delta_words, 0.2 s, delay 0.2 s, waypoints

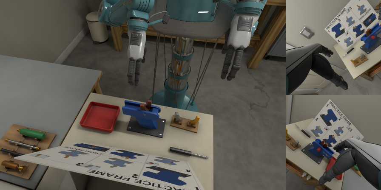R -27 421 444, 0 100 0, -24 0 -97, 96, tips 15 -12 123, 21 106 124, 4 106 125. L 243 355 402, 0 100 0, 24 0 97, 96, tips 15 12 123, 21 -106 124, 4 -106 125. Base. Camera 636, -3 78 62, 100 3 0

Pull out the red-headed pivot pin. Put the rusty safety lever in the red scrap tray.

R left 2 tipaway 0 L left 2 away 1 tipaway 0 B497528500
